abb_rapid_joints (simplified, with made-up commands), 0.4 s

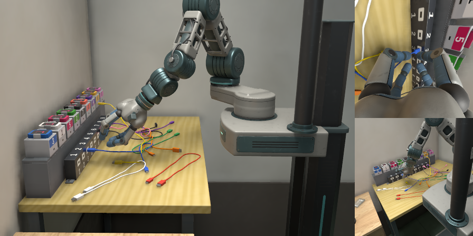R joints 56 -113 33 122 36 -4 94, 547 110 87, 71 1 -71, 51 -70 50, 25, tips 0 -22 158, 22 0 157, 0 22 158, -22 0 157. Torso joints 593. Base. Camera 267 1257 479, 5 -96 -27, -100 -5 0
MoveAbsJ [55.7,-113.0,33.2,122.4,36.2,-3.8,94.3], v10, fine, tool0;
g_MoveTo 25.2;
Set_thumb [0.0,-22.1,157.6];
Set_index [22.3,0.0,157.3];
Set_middle [0.0,22.1,157.5];
Set_ring [-22.3,0.0,157.5];
Set_torso [593.3];
Set_base [0.0,0.0,0.0];

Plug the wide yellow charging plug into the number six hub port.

MoveAbsJ [55.9,-114.1,31.2,123.2,35.6,-1.1,95.8], v20, fine, tool0;
g_MoveTo 22.8;
Set_thumb [0.0,-21.1,157.6];
Set_index [21.6,0.0,157.3];
Set_middle [0.0,21.2,157.5];
Set_ring [-22.1,0.0,157.5];
